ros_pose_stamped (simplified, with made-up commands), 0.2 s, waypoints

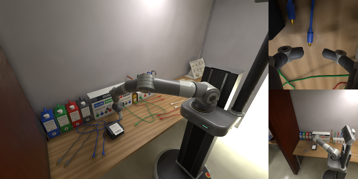R 405 -548 52, -9 -5 -99, -22 -97 7, 38, tips 0 -32 158, 30 121 160, 0 29 160, -30 125 156. Base. Camera 800 276 841, -50 -72 -48, -82 58 -1
pose: {position: {x: 0.4047, y: -0.5477, z: 0.0523}, orientation: {x: 0.992, y: -0.112, z: -0.044, w: 0.029}}
gripper: {position: 0.0381}
thumb: {thumb_x: 0.0000, thumb_y: -0.0320, thumb_z: 0.1578}
index: {index_x: 0.0303, index_y: 0.1215, index_z: 0.1599}
middle: {middle_x: 0.0000, middle_y: 0.0294, middle_z: 0.1600}
ring: {ring_x: -0.0303, ring_y: 0.1252, ring_z: 0.1563}
base: {forward: 0.0000, left: 0.0000, turn_left: 0.000}

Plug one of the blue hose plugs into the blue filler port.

pose: {position: {x: 0.4094, y: -0.5487, z: 0.0473}, orientation: {x: 0.985, y: -0.163, z: -0.043, w: 0.021}}
gripper: {position: 0.0386}
thumb: {thumb_x: 0.0000, thumb_y: -0.0322, thumb_z: 0.1574}
index: {index_x: 0.0303, index_y: 0.1240, index_z: 0.1574}
middle: {middle_x: 0.0000, middle_y: 0.0302, middle_z: 0.1601}
ring: {ring_x: -0.0303, ring_y: 0.1245, ring_z: 0.1561}
base: {forward: -0.0001, left: 0.0000, turn_left: 0.000}
